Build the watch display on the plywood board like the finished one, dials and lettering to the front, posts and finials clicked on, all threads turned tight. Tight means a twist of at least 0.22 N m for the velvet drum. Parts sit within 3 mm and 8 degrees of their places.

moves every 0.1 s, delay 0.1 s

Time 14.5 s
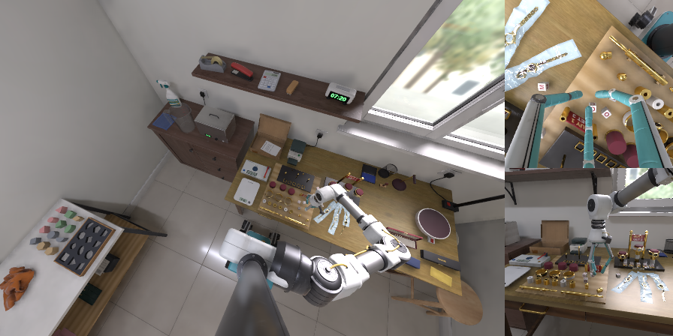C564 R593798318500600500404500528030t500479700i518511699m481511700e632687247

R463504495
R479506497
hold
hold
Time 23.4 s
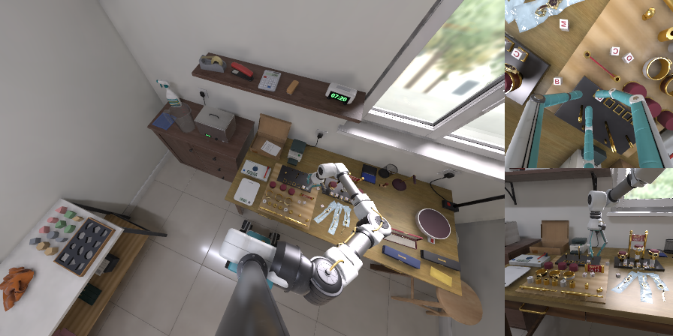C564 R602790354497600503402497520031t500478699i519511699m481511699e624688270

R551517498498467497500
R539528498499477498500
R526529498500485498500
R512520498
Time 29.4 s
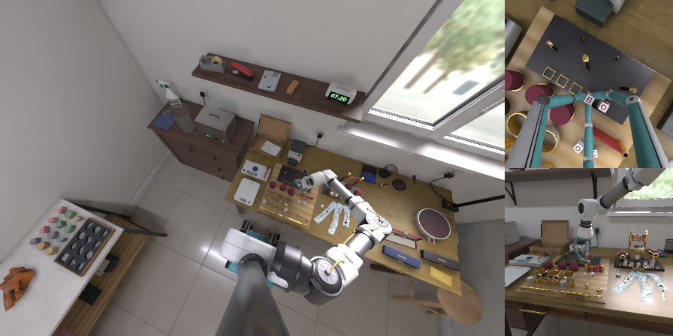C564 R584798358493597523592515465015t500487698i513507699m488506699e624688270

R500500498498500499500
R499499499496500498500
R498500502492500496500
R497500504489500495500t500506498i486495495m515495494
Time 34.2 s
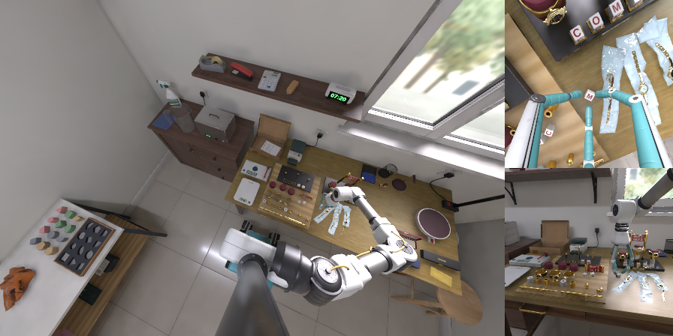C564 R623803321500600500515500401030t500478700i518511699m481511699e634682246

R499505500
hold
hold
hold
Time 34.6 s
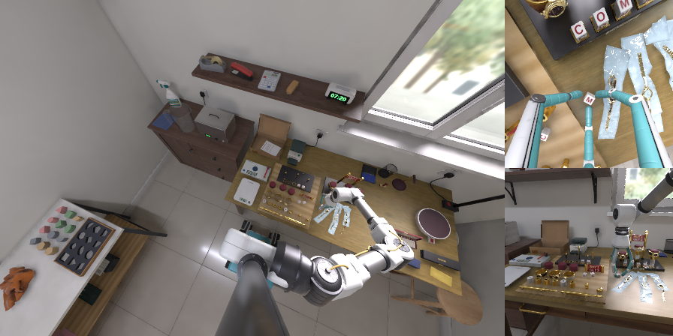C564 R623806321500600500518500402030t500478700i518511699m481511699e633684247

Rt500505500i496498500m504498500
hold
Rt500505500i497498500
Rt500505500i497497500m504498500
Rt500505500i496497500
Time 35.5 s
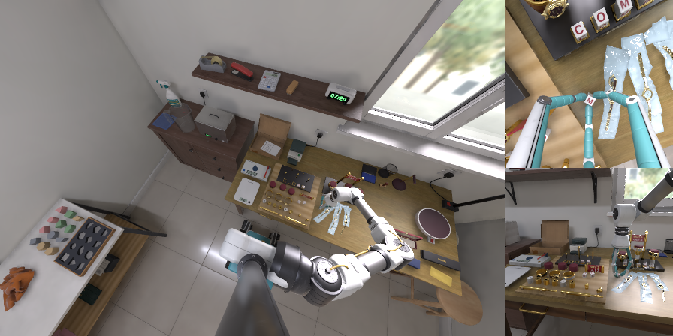C564 R623806321500600500518500402017t500488699i514508700m485508699e633684247

Rt500508497
hold
hold
hold
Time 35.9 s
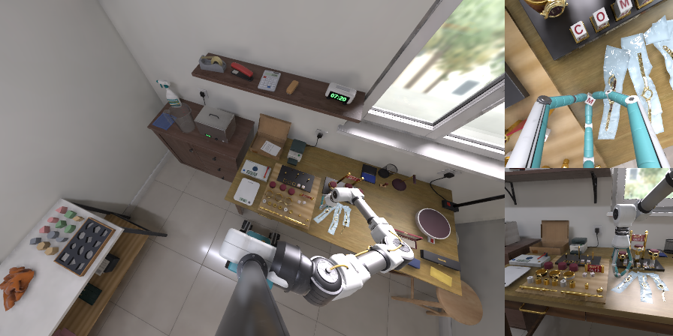C564 R623807321500600500518500402014t500490698i513507699m487507699e633684247

hold
R498493500
R496487502500499500500
R488478509501495500500
R478472517502490500500e502489507
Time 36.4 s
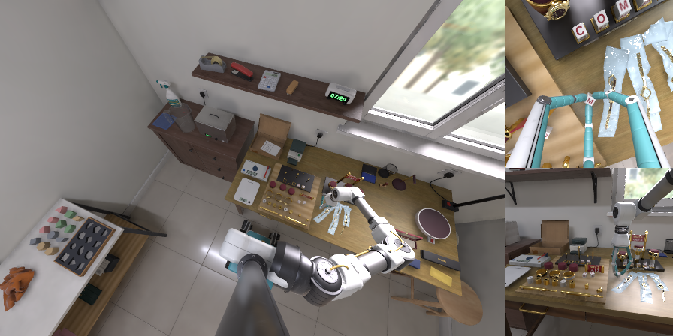C564 R623804321500600500518500402014t500490698i513507699m487507699e633683247

R468466524503486501500
R462462529504483501500
R458464533505479501500
R455469536506474500500
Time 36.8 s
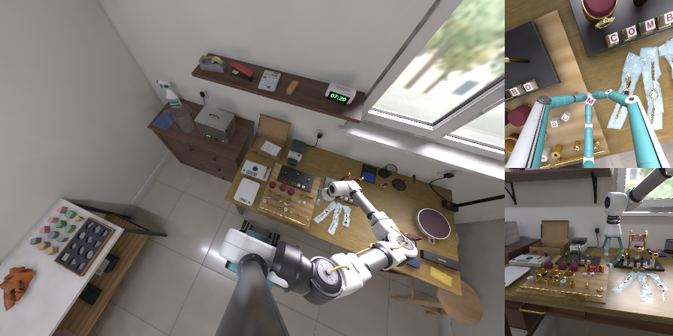C564 R613793330499600504534504406014t500490698i513507699m487507699e634680250

R452479538508467500500
R449489539510461499500
R449499540511462498500t500506498m512494495
R449506541510466498500e483510534
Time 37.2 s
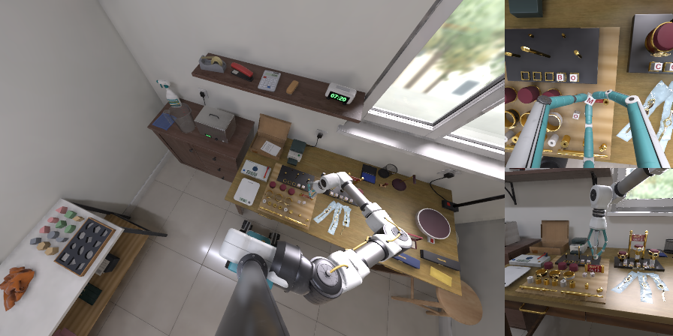C564 R597787344496599512567512427014t500490698i513507699m487507699e632680258

R450513540508472497500
R452516539507476497500
R461520530506483498500
R473521520504489499500
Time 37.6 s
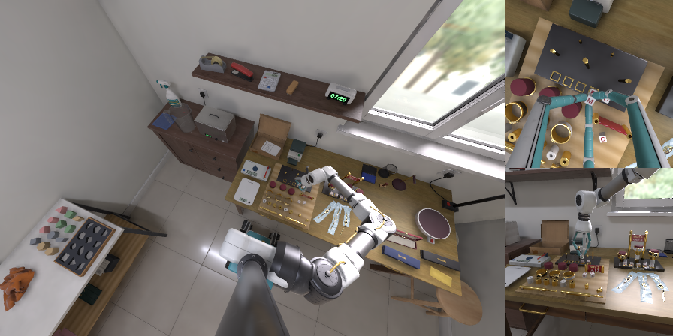C564 R580792358494598520588515454014t500490698i513507699m487507699e625684271

R486516509502494499500
hold
hold
R499500499501500500500
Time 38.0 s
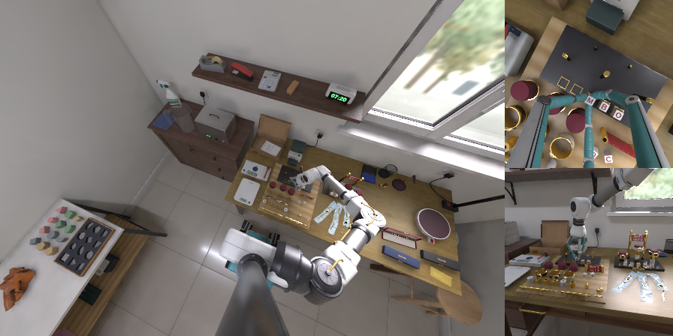C564 R576797362493597522591515462014t500490698i513507699m487507699e621688276

hold
hold
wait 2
R498501499500500499500
R497503499
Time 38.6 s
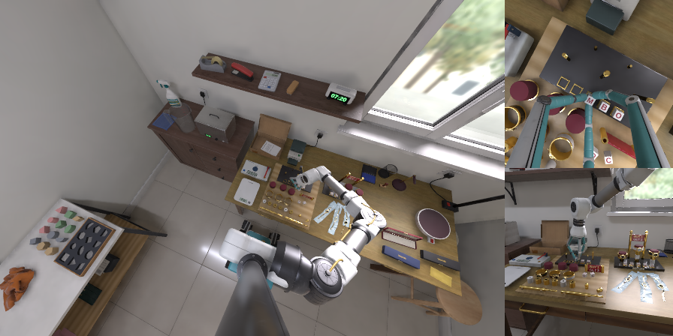C564 R576797362493597522591516462014t500490698i513507699m487507699e621688276

R497505499
R498504499
R499502498
R500500498499500500500
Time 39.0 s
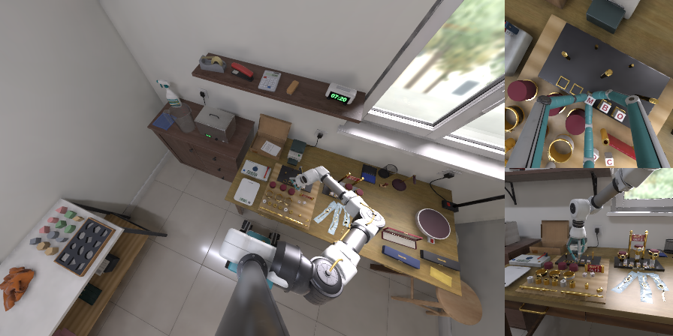C564 R575799362493597522591515462014t500490698i513507699m487507699e620689276

R500499498498500499500
R499499499495500498500
R498500502492500496500
R497501504488500495500
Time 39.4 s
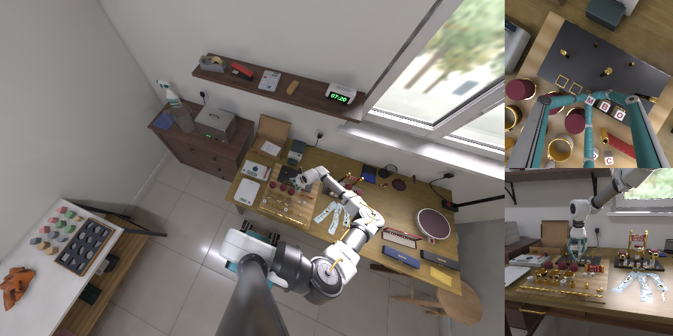C564 R576799361494598521591514462014t500490698i513507699m487507699e619689277

R497502505487500494500
R496501504487500494500
R497501504489500495500
R497500502492500496500
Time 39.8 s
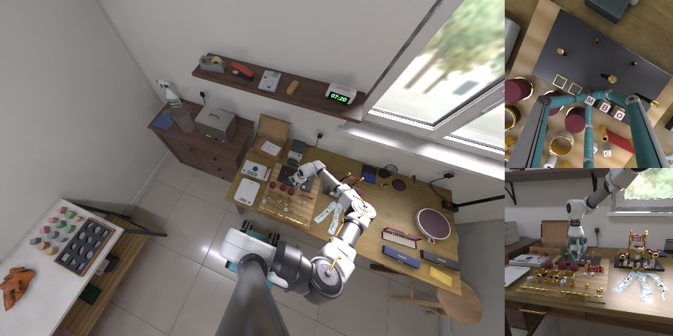C564 R576800362500600506592502460014t500490698i513506699m487507699e613689286

R498499501496500498500
hold
hold
hold
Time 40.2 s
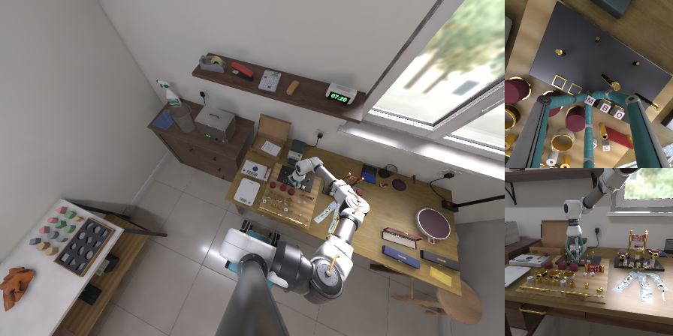C564 R576800362503600499592497460014t500490698i513506699m487507699e609689290

hold
Rt500503499i494498498m506497498
Rt500499500i500500501m500500501
Ri501500500m499500500
Rt500498500i501501500m499501500
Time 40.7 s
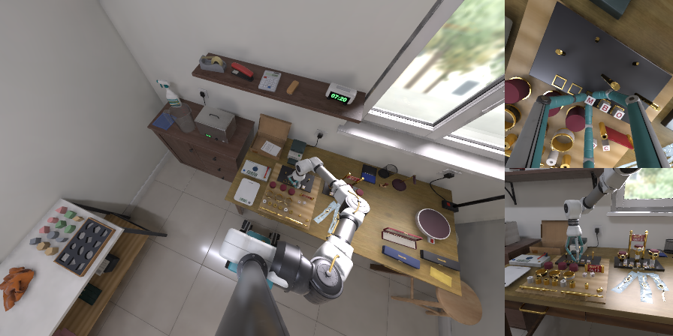C564 R576800362503600499592497460016t500489698i514507700m486508699e609689290

Rt500498500i502501499m499501499
Rt500497500i502502500m498501500
Rt500497500i503502500m497502500
Rt500495500i501501500
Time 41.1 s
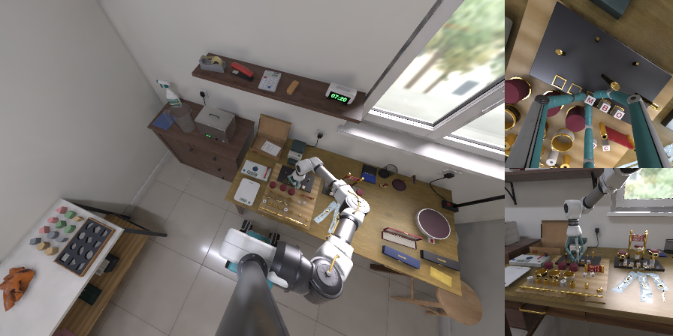C564 R575800362503600499592497460021t500486699i517508699m484508699e609689290

Rt500495501i501501500m499501500
Ri500501500
hold
Rt500499500
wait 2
R499491499t500499500i501501500m499501500
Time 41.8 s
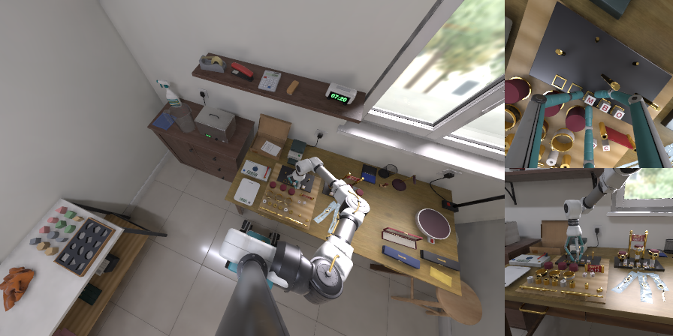C564 R575800362503600499592497460028t500480699i518510699m482510699e609689290

R499483496
R501476483502502499500
R504475467504504498500
R507483449507507497500
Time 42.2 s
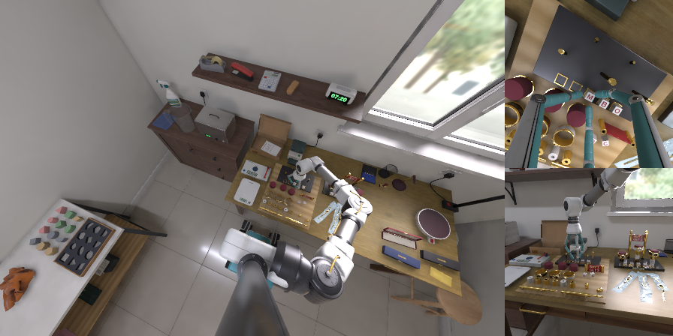C564 R576796360503600500592497460030t500479699i518511699m482511699e612686288

R509492437510508497500
R509502432510508497500
R508510433508507498500
R505517447505506499500
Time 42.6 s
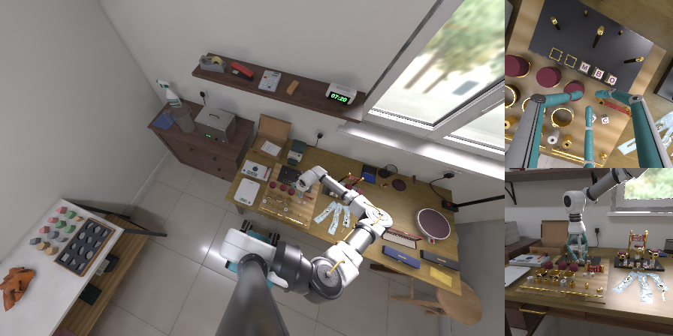C564 R579793342507599510588498452030t500479699i518511699m482511699e625682273

R503520463503504499500
R501516480
hold
R499502497500500500500
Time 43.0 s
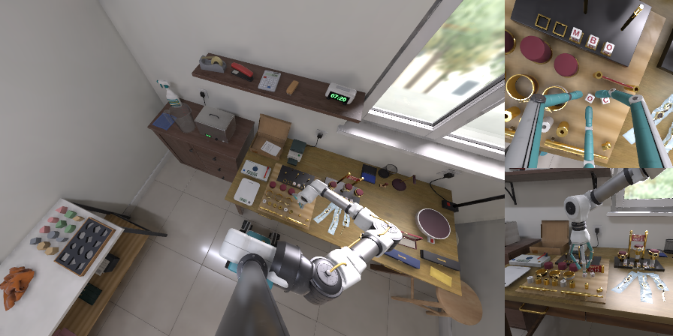C564 R581799329509598515585500447030t500479699i518511699m481511699e629684263

hold
hold
hold
R500504500501503500500
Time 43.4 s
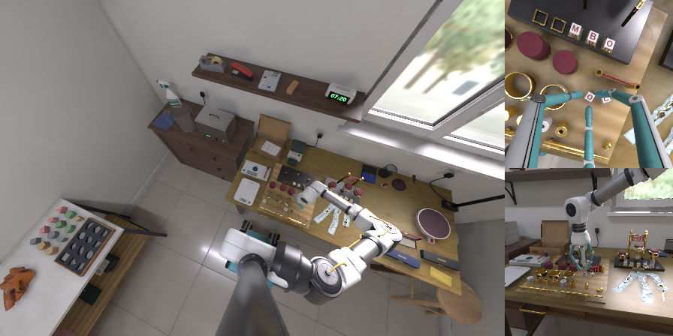C564 R581800328509599515585500447030t500479699i518511699m481511699e629684262

R501509500501505501500
R501513500501505501500
R501513500
hold
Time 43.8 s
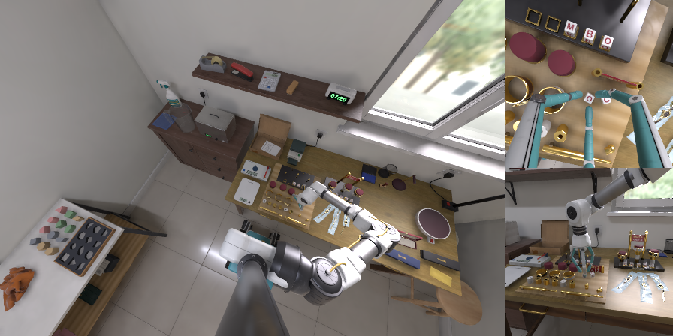C564 R581803328509598515582501443030t500479699i518511699m481511699e629686262

R499504499
hold
hold
hold
Rt500503500i498499500m501499500
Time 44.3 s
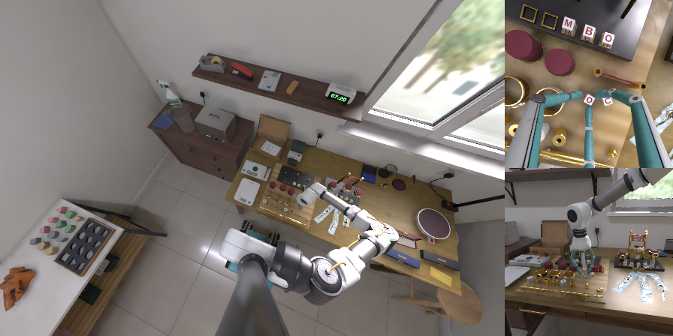C564 R582805328509598515582502443030t500479699i518511699m481511699e628687262

Rt500505500i496498500m503498500
hold
Rt500505500i496497500m503498500
Rt500505500i496497500m503498500
Rt500505500i496497500m503498500
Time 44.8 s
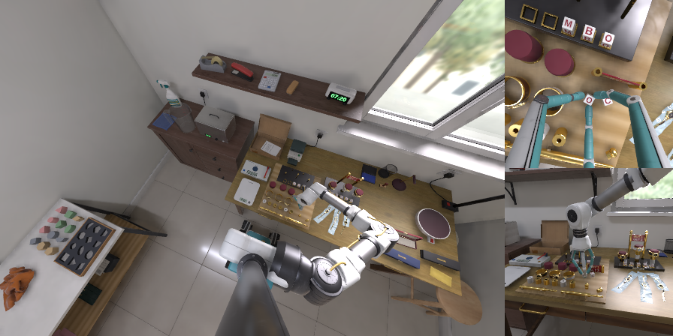C564 R582805328509598515582502443021t500484699i515509699m484509699e628687262

Rt500501500i498499500m501500500
Rt500504498i493497497m506497498
Rt500508497i488494495m512494496
Rt500509497i487493495m513493496
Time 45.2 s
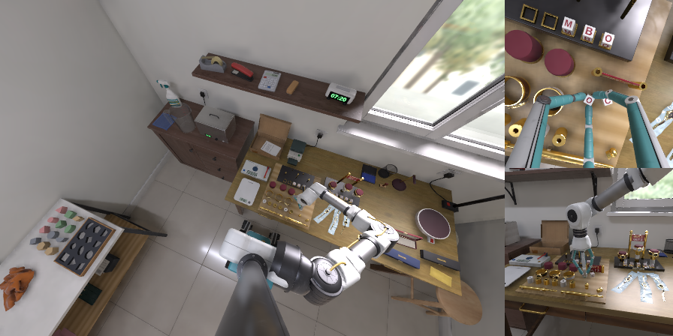C564 R582805328509598515582502443018t500487699i513507700m485508699e628687262

Rm513493495
hold
Ri488494496
Ri488495496m512494496
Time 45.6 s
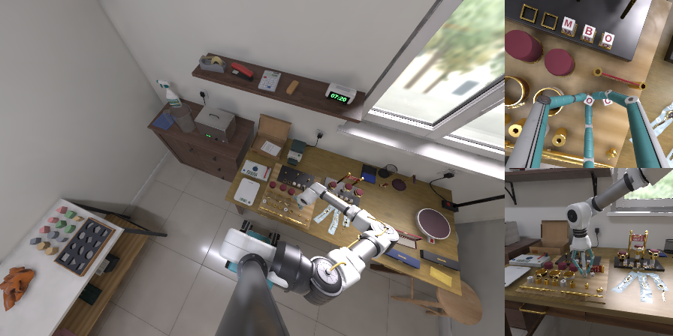C564 R582805328509598515582502443015t500488699i512506699m486508699e628687262

hold
hold
R498494500
R498488502
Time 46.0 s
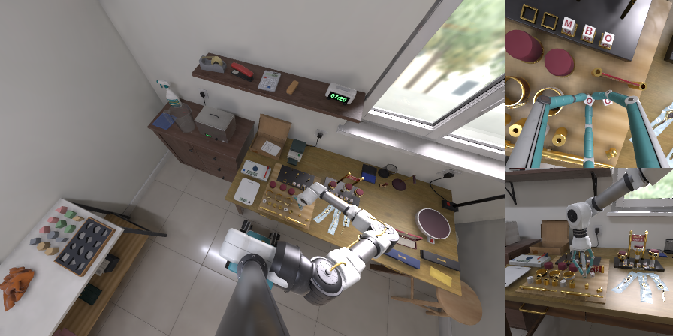C564 R582805328509598515582502443015t500488699i512507699m486508699e628687262

R495480511501499500500e503490505
R490475521502497501500e501488510
R485471534504495502500
R482470543506493503500
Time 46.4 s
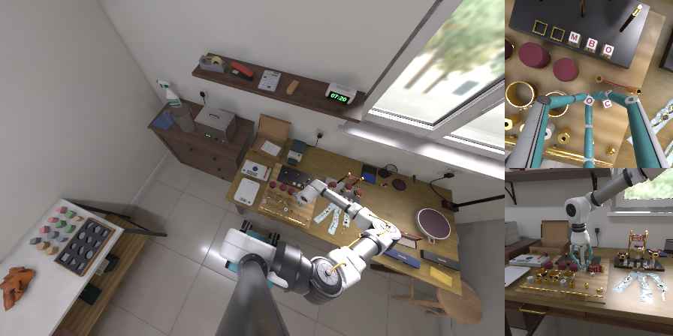C564 R580798333508598517583503445015t500489699i512507699m486508699e628684263

R480477550509490504500
R479487553511488505500
R479497556511489504500
R479504554509490503500
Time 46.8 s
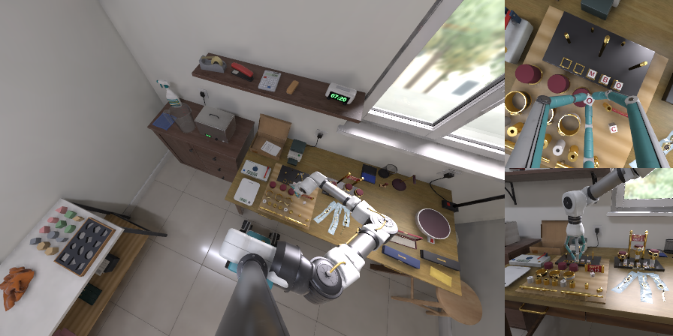C564 R573792350501596527589512455015t500489699i512507699m486508699e626683269

R483512543507493502500
R488516529
R493513514503498501500
hold
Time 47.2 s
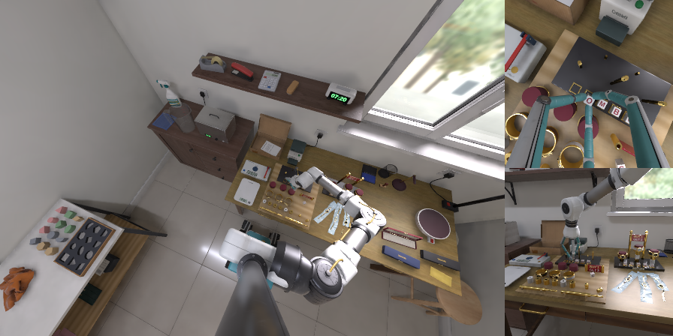C564 R568796364496594533591517463015t500489699i512507699m486508699e621687277

hold
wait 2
Rt500506498i488496496m513495495
hold
hold
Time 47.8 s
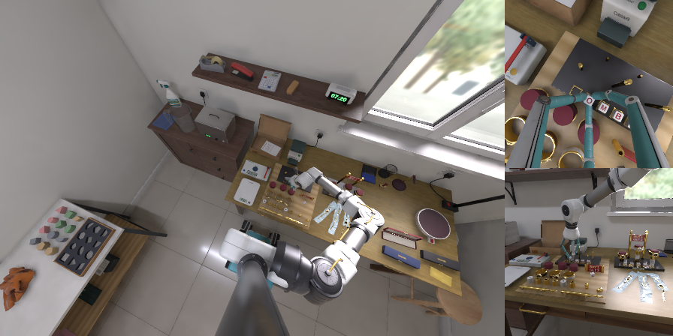C564 R568797365495594535592518464015t500488699i512507699m486508699e620688277

hold
R499501499
R499503498
R498504498499500500500
R498504499
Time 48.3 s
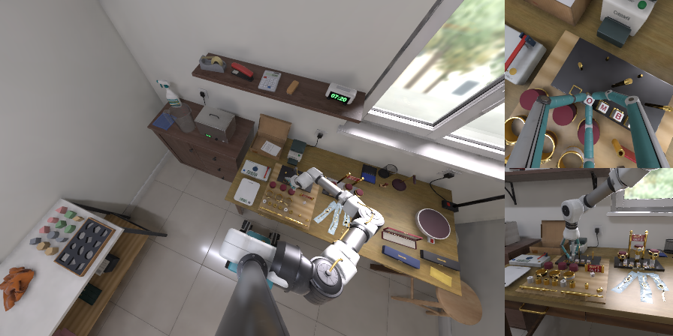C564 R568797365495594535592518464015t500489699i512507699m486508699e620688277

R498503499
R499502498
R500501498
R500500498498500499500
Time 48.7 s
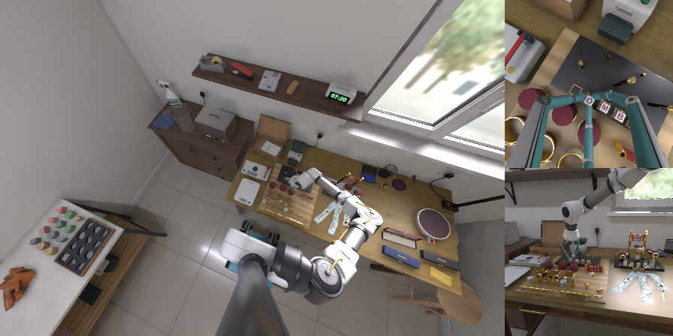C564 R567799365495594534592518464015t500489699i512507699m486508699e619689277

R499500499495500498500
R498500501492500496500
R497501503489500495500
R496501504487500494500
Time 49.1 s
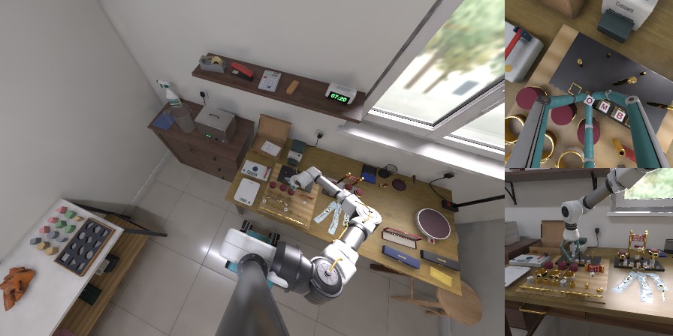C564 R568799364497595530592514463015t500488699i512507699m486508699e618689280

R497501504487500495500
R497501504489500495500
R497500502492500497500
Ri486496495m513494495
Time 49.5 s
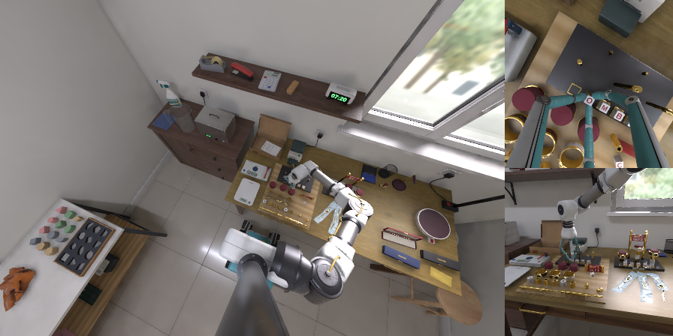C564 R568800365503599515592504462015t500488699i513507699m486508699e611689288

hold
R499499499
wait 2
Rt500503499i493498498m506497498
Rt500501500i500500501m501500500
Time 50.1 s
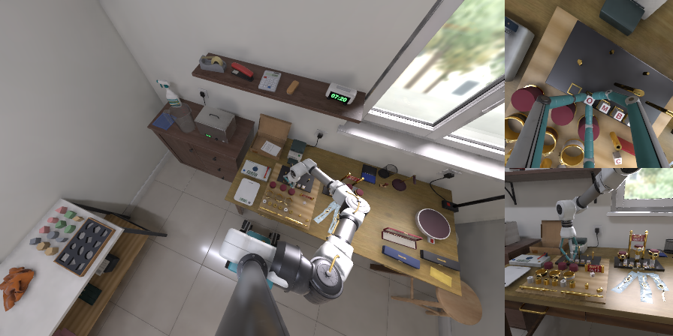C564 R568800365504599512592501462015t500489699i512507699m486508699e609689290

Rt500499500i501500500m499500500
Rt500498500i501501500m499501500
Rt500497500i501501499m498501500
Rt500497500i502502500m498502500
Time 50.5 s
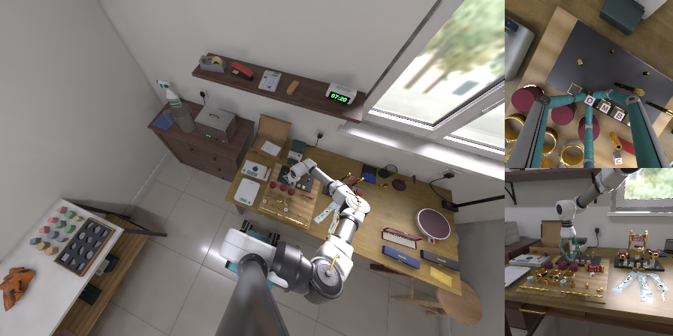C564 R567800365504599512592501462019t500487699i515508700m485509699e609689290

Rt500497500i502502500m498501500
R499498500m500500499
Rt500497500m500499500
Rt500497501m500500501
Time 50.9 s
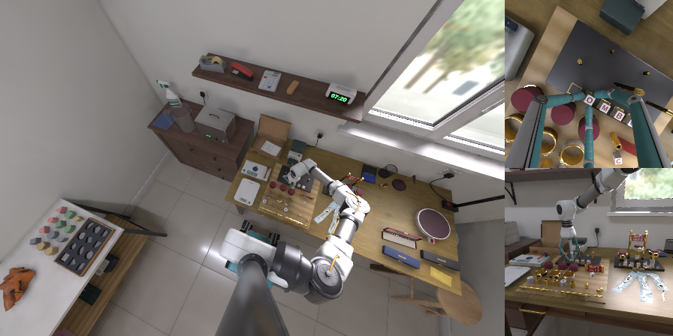C564 R567800365504599512592501462024t500483699i517510700m484510698e609689290

Rm499500501
Rt500498500
Rt500499500
hold
Rm500501500
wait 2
R499491499t500499500i502501500m499500500
R500483496500501500500
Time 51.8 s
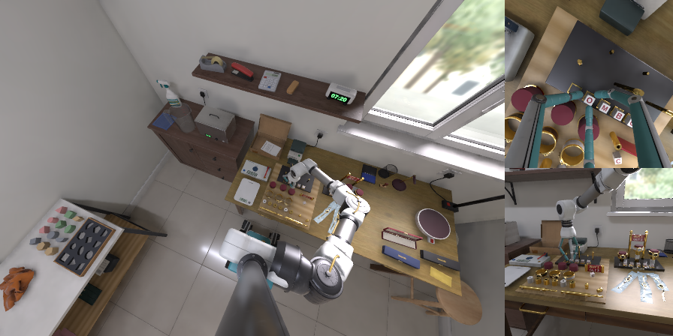C564 R567800365504599512592501462028t500479700i517510700m483510699e609689290

R507476486500507500500i501501500m499500500
R516476472499514502500e527484479
R525482458497527504500
R531489449496539505500
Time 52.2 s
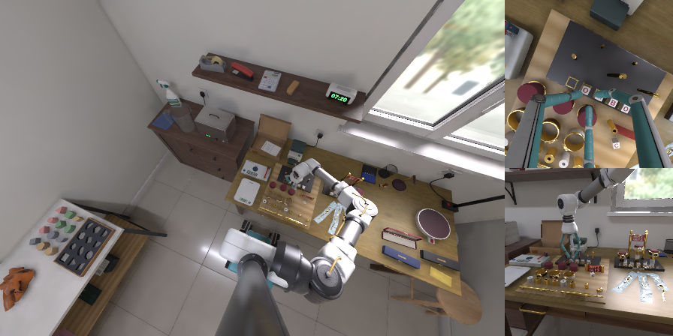C564 R571793359504599511588502453030t500479700i519511700m482510700e614685287

R534495444495546505500
R534499442495548505500
R534504443495546504500
R532509446495542503500
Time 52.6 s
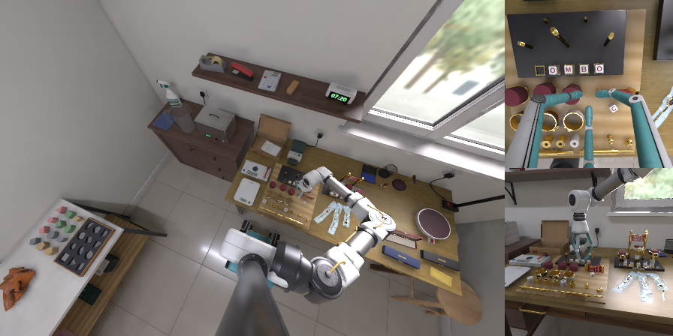C564 R582792341502600505553503415030t500479700i518511700m482510700e625683272

R525517458496530502500
R516521472497518501500
R507517485498508500500
R502509494
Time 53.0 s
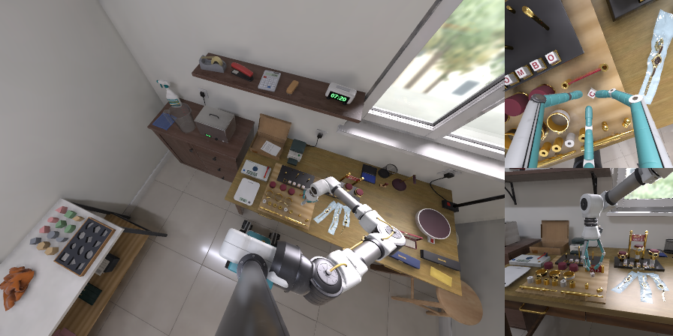C564 R590798327500600500521500402030t500479700i518511700m482510700e630684259

R500503498500501499500
hold
hold
hold
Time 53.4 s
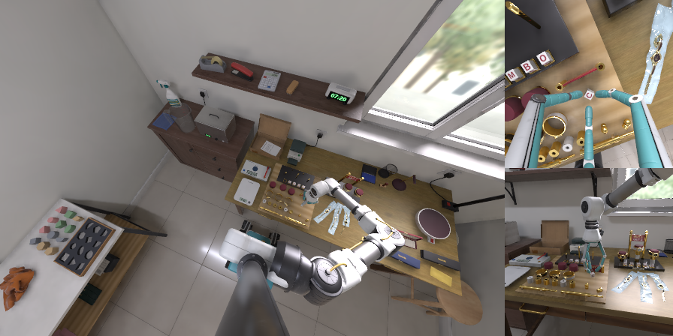C564 R591799326501600500520500402030t500479700i518511700m482510700e630685258

hold
R499504500500498500500
R500509501500497500500
R500513500
R500512501
R500509500
